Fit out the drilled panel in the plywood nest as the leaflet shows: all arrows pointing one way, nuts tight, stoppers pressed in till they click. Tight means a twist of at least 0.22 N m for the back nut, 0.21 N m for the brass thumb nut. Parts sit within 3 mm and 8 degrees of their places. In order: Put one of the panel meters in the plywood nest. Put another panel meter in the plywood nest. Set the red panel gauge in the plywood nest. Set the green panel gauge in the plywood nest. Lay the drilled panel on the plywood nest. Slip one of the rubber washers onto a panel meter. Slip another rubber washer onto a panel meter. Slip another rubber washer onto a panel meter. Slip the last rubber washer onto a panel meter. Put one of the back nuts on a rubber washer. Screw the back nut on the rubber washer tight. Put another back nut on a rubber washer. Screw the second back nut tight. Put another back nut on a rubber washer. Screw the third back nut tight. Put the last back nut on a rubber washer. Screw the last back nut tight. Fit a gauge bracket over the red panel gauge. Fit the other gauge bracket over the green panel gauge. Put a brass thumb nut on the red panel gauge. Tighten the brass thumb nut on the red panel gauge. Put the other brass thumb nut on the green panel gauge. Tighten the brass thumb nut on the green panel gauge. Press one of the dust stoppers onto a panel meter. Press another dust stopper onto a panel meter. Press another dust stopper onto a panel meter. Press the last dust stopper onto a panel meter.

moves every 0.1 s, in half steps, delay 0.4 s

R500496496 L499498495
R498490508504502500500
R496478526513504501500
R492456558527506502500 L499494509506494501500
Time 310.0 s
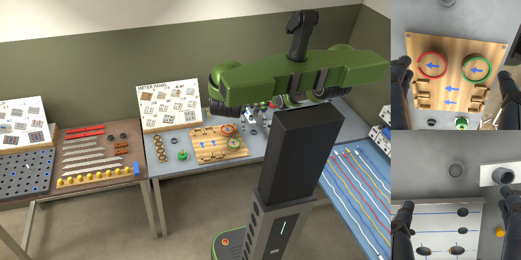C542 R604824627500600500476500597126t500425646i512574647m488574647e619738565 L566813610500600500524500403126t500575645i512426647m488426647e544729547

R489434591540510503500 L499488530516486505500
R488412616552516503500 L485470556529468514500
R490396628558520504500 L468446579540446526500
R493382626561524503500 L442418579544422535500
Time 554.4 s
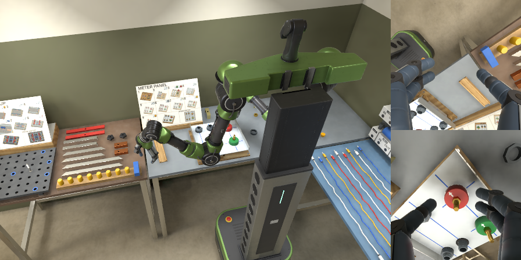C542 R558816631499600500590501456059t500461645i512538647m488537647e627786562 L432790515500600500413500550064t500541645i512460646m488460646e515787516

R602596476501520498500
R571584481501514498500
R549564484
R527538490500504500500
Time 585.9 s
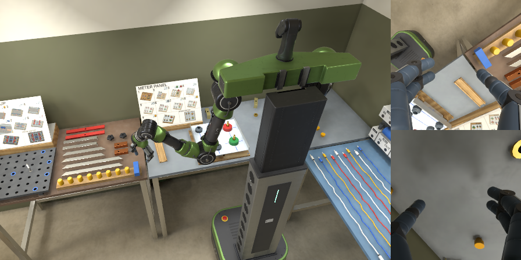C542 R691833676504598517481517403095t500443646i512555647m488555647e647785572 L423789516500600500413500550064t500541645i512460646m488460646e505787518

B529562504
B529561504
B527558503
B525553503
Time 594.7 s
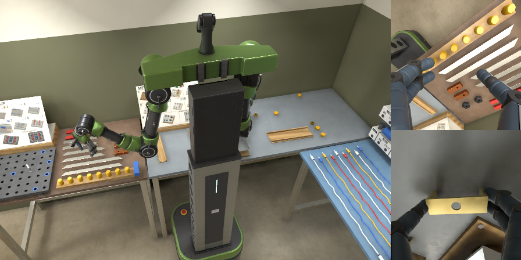C542 R568846666493600506572509431079t500453645i512549647m488549647e562789567 L349790527500600500412500547064t500541645i512460646m488460646e431787531

R501444498e500450500 L502442497e496450500
R501432498e500446500 L502432497e492444498
R501432498e500444500 L502434497e494442499
R501438498e500444500 L501438498e498442499
R501440498e500442500 L501440498e500442500
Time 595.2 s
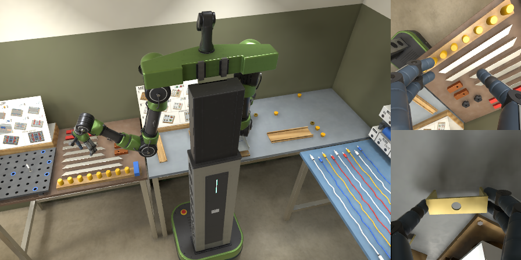C542 R568843666493600506572509431079t500453645i512549647m488549647e562787567 L349787527500600500412500547064t500541645i512460646m488460646e431784531

R503444499e500442500 L503442499e502442501
R503444499e500442500 L504442498e502442501
R503444499e500442500 L504444498e502442501
R501442498e500442500 L502442497e500442500
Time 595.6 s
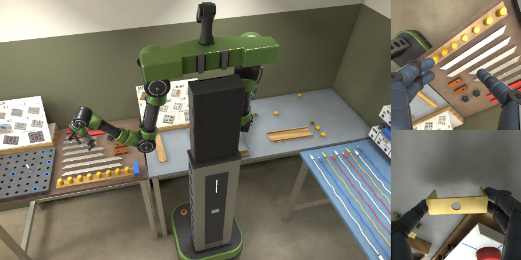C542 R568833666493600506572509431079t500453645i512549647m488549647e562778567 L349777527500600500412500547064t500541645i512460646m488460646e430775531

R501446498e500442500 L501446498e504444500
R501458498e500446500 L501458498e508448502
hold
hold
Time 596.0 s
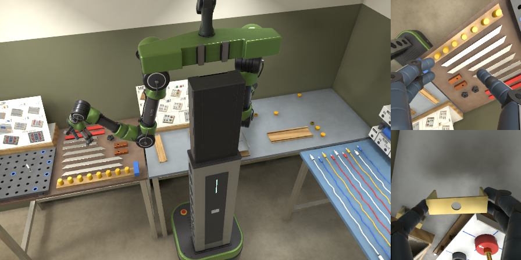C542 R568824666493600506572509431079t500453645i512549647m488549647e562769567 L349768527500600500412500547064t500541645i512460646m488460646e430766531

hold
hold
R499484490500496500500
R494474475500488500500
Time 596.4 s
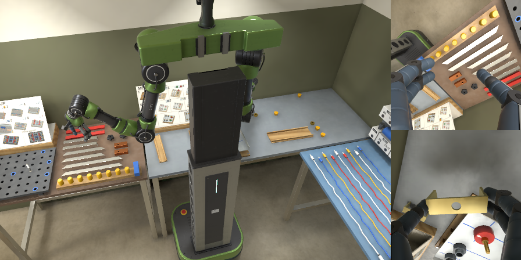C542 R568817666493600506572509431079t500453645i512549647m488549647e562760567 L349761527500600500412500547064t500541645i512460646m488460646e431758531

R482472443500468500500
R470478408500448500500
R459488381500432500500
R452494368500424500500
